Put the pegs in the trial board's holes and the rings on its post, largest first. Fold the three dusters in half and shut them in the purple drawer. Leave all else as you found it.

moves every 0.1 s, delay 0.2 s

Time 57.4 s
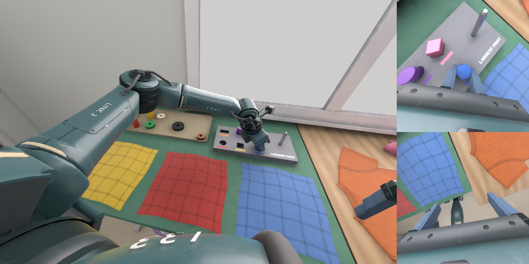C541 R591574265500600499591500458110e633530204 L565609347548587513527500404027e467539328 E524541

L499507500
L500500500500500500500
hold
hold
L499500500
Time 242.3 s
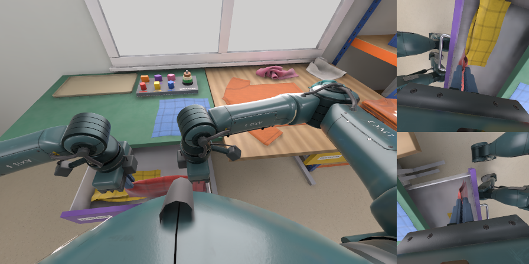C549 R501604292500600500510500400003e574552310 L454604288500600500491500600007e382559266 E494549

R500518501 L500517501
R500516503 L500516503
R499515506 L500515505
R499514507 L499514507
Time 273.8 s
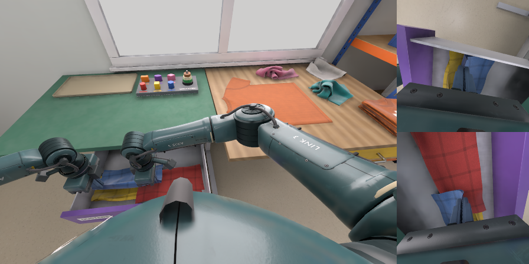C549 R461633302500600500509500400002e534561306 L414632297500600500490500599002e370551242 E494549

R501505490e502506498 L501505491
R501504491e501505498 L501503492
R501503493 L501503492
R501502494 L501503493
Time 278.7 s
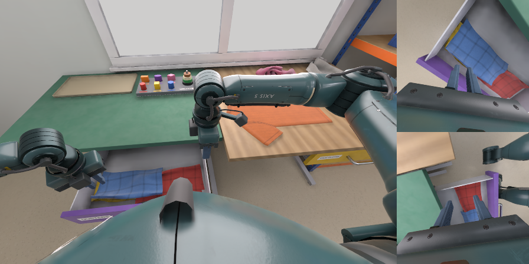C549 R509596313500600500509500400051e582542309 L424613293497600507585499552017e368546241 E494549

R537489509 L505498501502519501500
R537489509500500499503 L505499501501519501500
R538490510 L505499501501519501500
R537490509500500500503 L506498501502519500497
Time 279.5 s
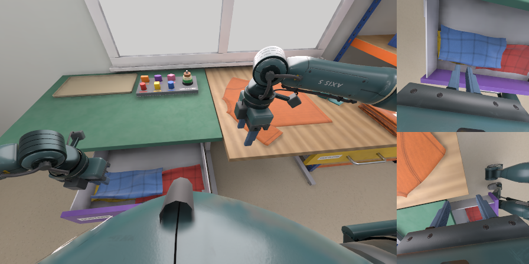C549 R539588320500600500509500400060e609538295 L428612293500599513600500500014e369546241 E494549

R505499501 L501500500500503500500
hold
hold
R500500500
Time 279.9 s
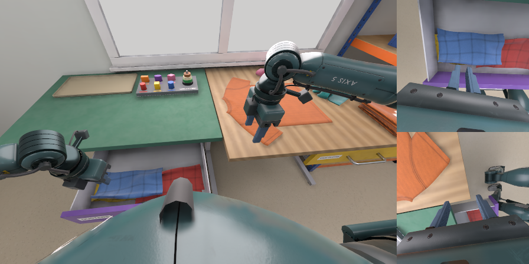C549 R544586321500600500509500400060e613537291 L429611294501599514600500492014e369546241 E494549

B499500500
B490500500
B475500500
B459500500
B450500500
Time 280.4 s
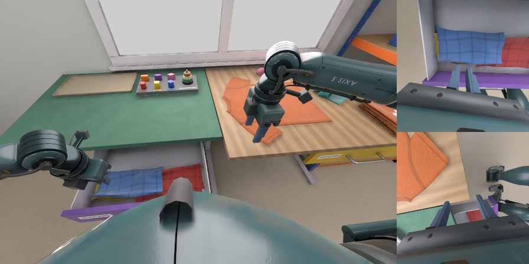C549 R544587321500600500509500400060e612537292 L429612293501599513600500492014e369546242 E494549

B448500500
B456500500
B471500500
B488500500
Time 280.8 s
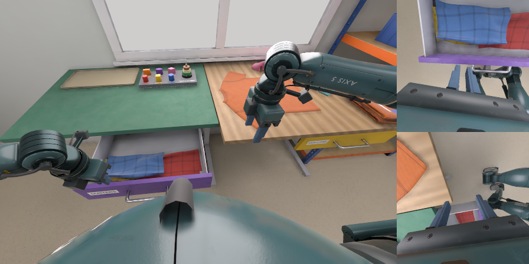C549 R544586321500600500509500400060e612537294 L429611294501599514600500492014e368546244 E494549

hold
hold
hold
hold
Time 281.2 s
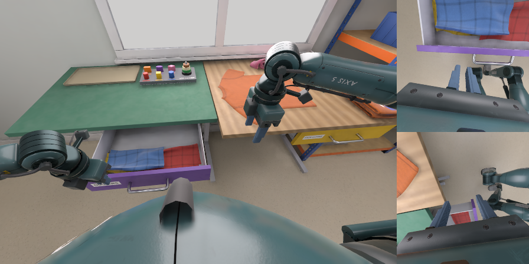C549 R544586321500600500509500400060e613537291 L429611293501599513600500492014e369546241 E494549

hold
L500501500501500500500
L500503500502501500496
L501509499504502499500
L502514499506503499489
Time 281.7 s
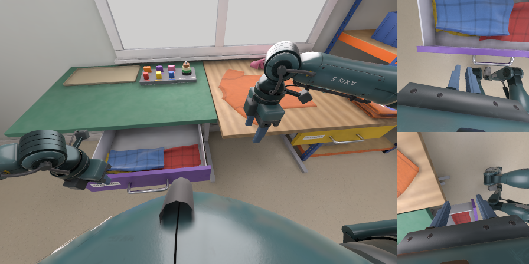C549 R544586321500600500509500400060e613537291 L429611294501599514600500492014e369546241 E494549

L502520499509504499500
L502524499510505499500
L502526499508505499500
L501525501505503500500
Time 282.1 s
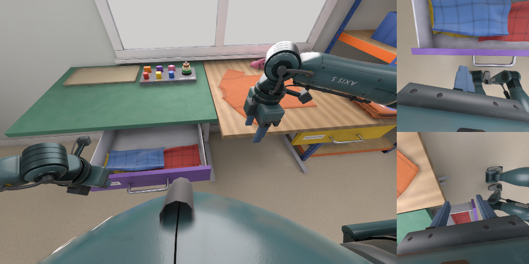C549 R544586321500600500509500400060e613537291 L430617293503597522599500488000e368547238 E494549

L501523502503501500500
L500521502
L500518501
L500514501
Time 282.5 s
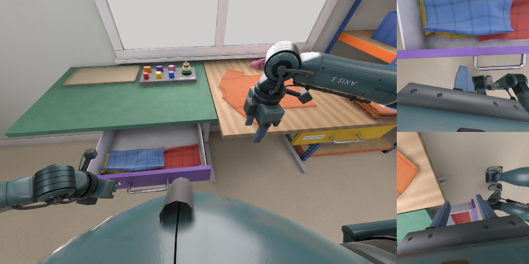C549 R544586321500600500509500400060e613537291 L430627294505595530599500484000e369550237 E494549

L500509501
L500504501
hold
hold
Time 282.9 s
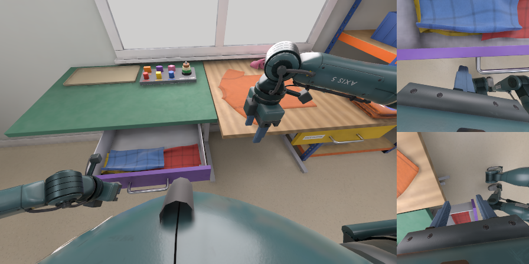C549 R544586321500600500509500400060e613537291 L430634294505595530599500484000e369553238 E494549

L500500500
L499500501
L499500503
L499500504
L500500505
L500500507501501500500
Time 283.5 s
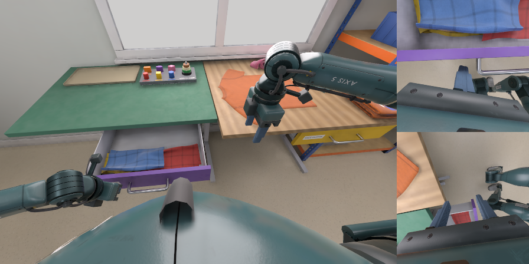C549 R544586321500600500509500400060e613537291 L430634295505595530599500484000e369553239 E494549

L499500508
L499500509501500500500
L499499510501500499500
L499500511502500499500
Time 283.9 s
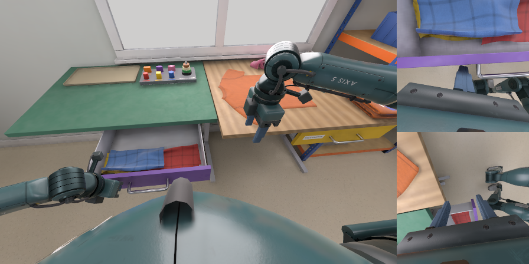C549 R544586321500600500509500400060e613537291 L430634297505595531599500483000e370553240 E494549

L498500516504500500500
L498500518504500500500
L497500520505500499500
L497499520505500499500
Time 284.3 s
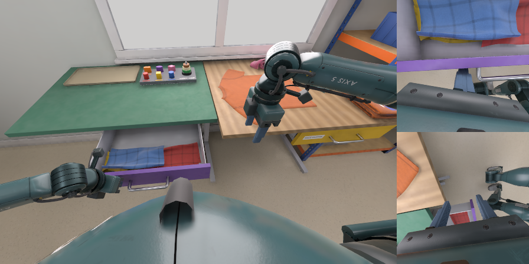C549 R544586321500600500509500400060e612537291 L429634301506594533599500483000e370554241 E494549

L497499520505500500500
L497499521505500500500e502500508
L497499521506500500500
L497499520506500499500
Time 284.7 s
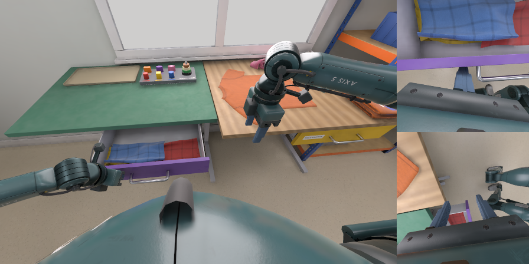C549 R544586321500600500509500400060e613537291 L429634308507592538599500483000e371555243 E494549

L497499520505500499500
L497499520505500500500
L497499521505499500500
L497498520506499500500
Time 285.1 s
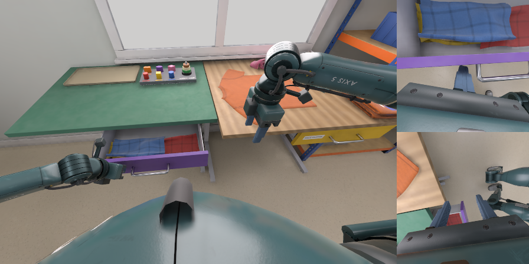C549 R544586321500600500509500400060e612537291 L428634316508589544599499483000e372556245 E494549

L497498520506500499500
L497498520506500499500
L497498521506500500500
L497498521506500500500
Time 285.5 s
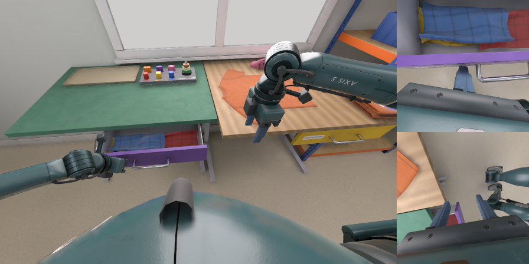C549 R544586321500600500509500400060e613537291 L428634323509586550599500483000e373557247 E494549

L497498521506500500500
L497498521506500499500
L497498520506500499500
L497498520506500500500
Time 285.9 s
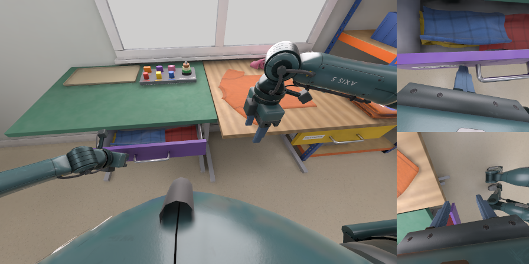C549 R544586321500600500509500400060e613537291 L427634331510583555599500483000e374559249 E494549

L497497520506499500500
L497497520506499499500e503500508
L497497520505500499500e503501507
L497497519505500500500e504503507
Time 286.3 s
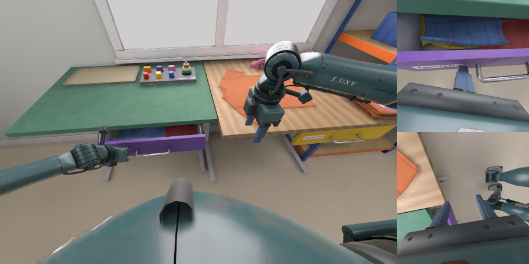C549 R544586321500600500509500400060e613537291 L426635338510579561599500483000e375561251 E494549

L497497517
L497497515503500500500
L497497514
L498497512
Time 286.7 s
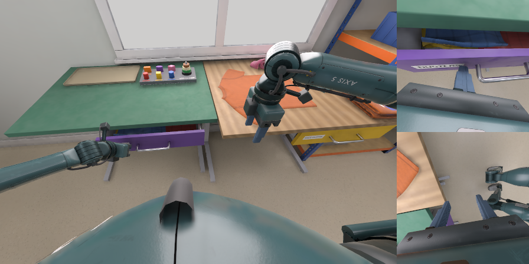C549 R544586321500600500509500400060e613537291 L426635344511576565599500483000e377562254 E494549

L498497511
L498497509
L498497507
L498497505
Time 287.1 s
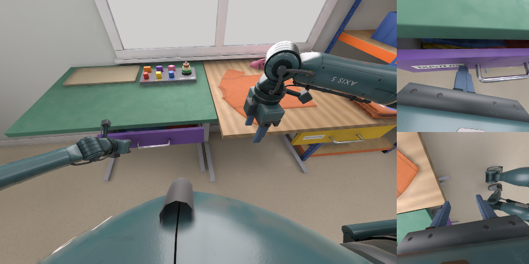C549 R544586321500600500509500400060e613537291 L425634348512575565599499483000e378562257 E494549

hold
hold
hold
hold
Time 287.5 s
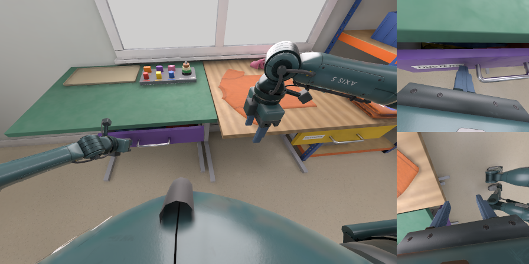C549 R544586321500600500509500400060e613537291 L425634350512575565599499483000e379562257 E494549

L498497504
L498497505
L498497506
L498497507
L498497507
L498497506
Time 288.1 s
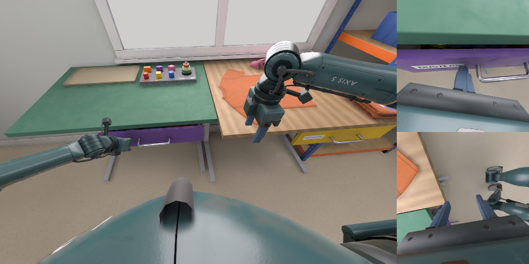C549 R544586321500600500509500400060e613537291 L425634351512575565599499483000e379563258 E494549

L498497506
L498497506
L498497507
L498497506
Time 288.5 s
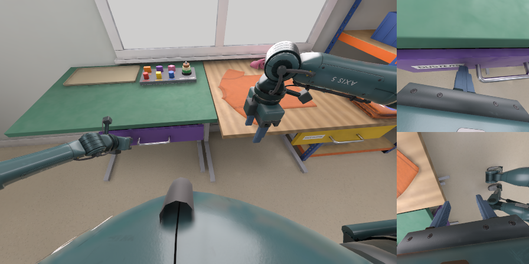C549 R544586321500600500509500400060e613537291 L425634352512575565599499483000e379563259 E494549

L498497506
L498497506
L498497507
L498497507
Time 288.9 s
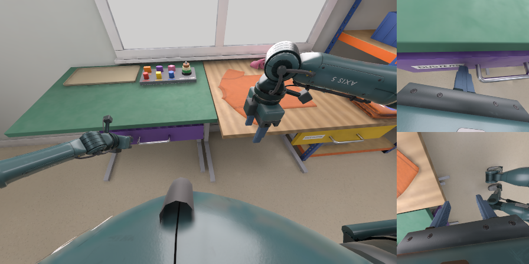C549 R544586321500600500509500400060e613537291 L425634354512575565599499483000e380563260 E494549

L498497506
L498497506
L498498506
L498498506
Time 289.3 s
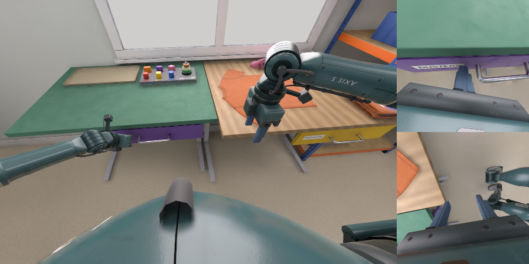C549 R544586321500600500509500400060e613537291 L424634355512575565599500483000e381563261 E494549

L499498505
L499499504
L500500504
L500500505
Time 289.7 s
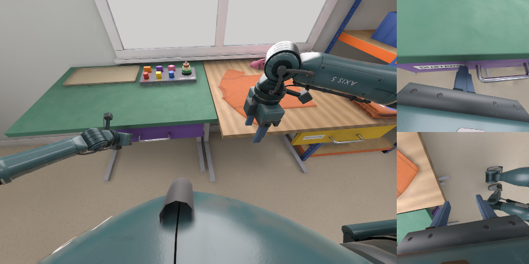C549 R544586321500600500509500400060e613537291 L424634357511574566599500483000e381563262 E494549

L499500506
L499500508
L499500509
L500501501500500500500
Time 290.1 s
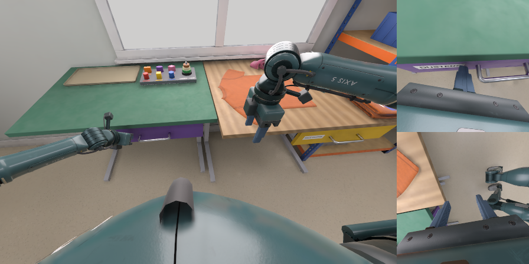C549 R544586321500600500509500400060e612537292 L424634358511575565599500483000e381563263 E494549

L500500501501500500500
hold
hold
hold
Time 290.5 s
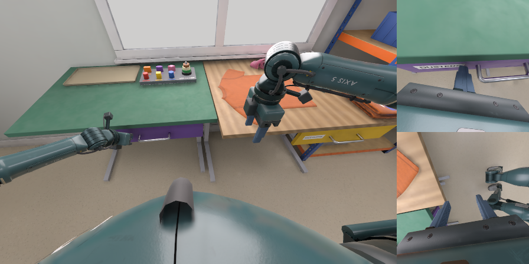C549 R544586321500600500509500400060e613537291 L424634357511575565599500483000e381563262 E494549

hold
L501499499
L501498497
L501498491
L501497485
L502495481
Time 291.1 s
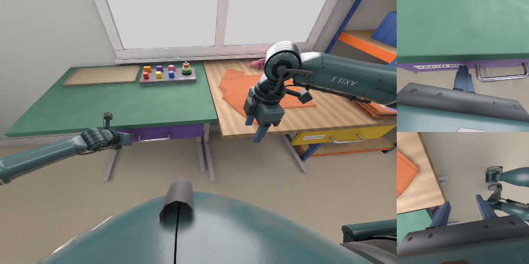C549 R544586321500600500509500400060e613537291 L424633356511574566599500483000e381563261 E494549

R500500500500500500503 L502493479500500501510
L502491476498500501507
R500500500500500500508 L502489475495500501519
L501485474492500501500
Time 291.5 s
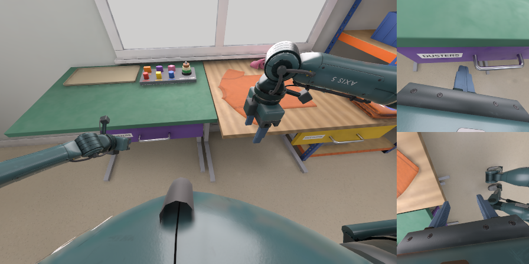C549 R544586321500600500509500400063e613537291 L425631348511575566599501483003e378562256 E494549

R500500500500500500510 L500483472489500501527
L499481471487500502500
R500500500500500500510 L499480471486500502524e494480497
L498479473486500502500e494481496
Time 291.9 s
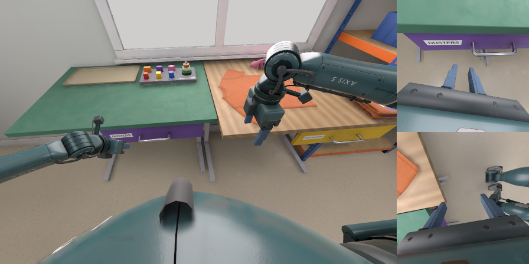C549 R544586321500600500509500400081e613537291 L425624337509582556599500484031e374557251 E494549

R500500500500500500505 L497478475486500502522
L495477477487500502500
R500500500500500500506 L494477479489500502522
L493477482490500502500
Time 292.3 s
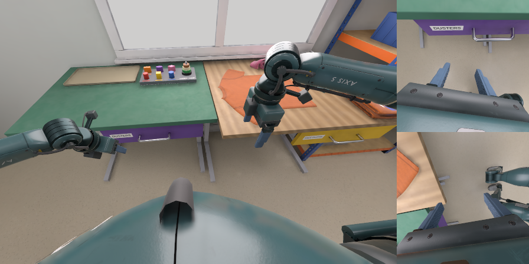C549 R544586321500600500509500400095e613537291 L424615326506592539599500483064e371550249 E494549

R500500500500500500505 L492477484491500502522
L492477485491500501500
R500500500500500500504 L492477486492500501520
L493479487492500501500
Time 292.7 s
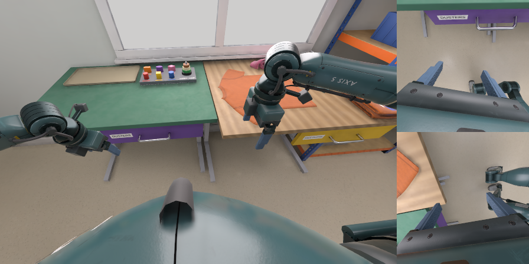C549 R544587321500600500509500400106e613537291 L421606318504596526599501483094e370545247 E494549

L494483489493500501500
L496489493
L497493496497500501500
L499497498
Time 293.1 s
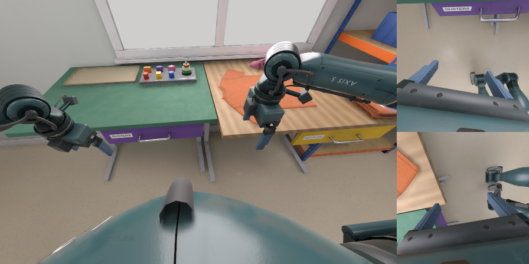C549 R544587321500600500509500400110e612537291 L418598314503599516599500483110e369542246 E494549

hold
L500500500
hold
hold
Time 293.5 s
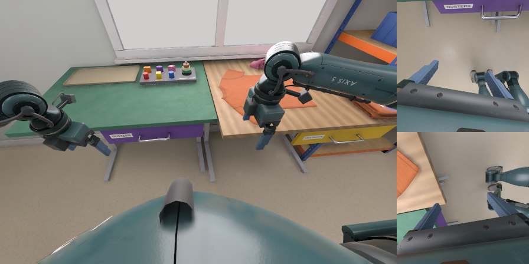C549 R544586321500600500509500400110e613537291 L417596313502599514599501483110e369541246 E494549

hold
hold
hold
hold
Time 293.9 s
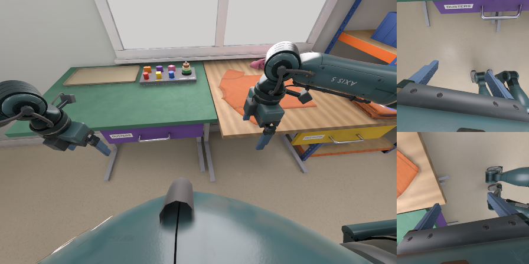C549 R544586321500600500509500400110e613537291 L417596313502599514599501483110e369541246 E494549

hold
hold
hold
hold
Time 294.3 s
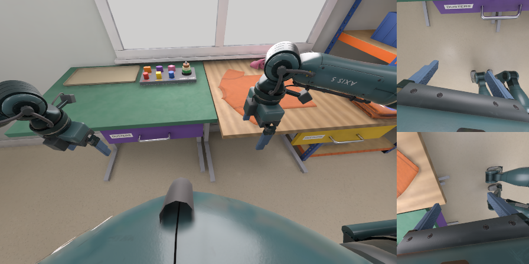C549 R544586321500600500509500400110e613537291 L417596313502599514599501483110e369541246 E494549

done
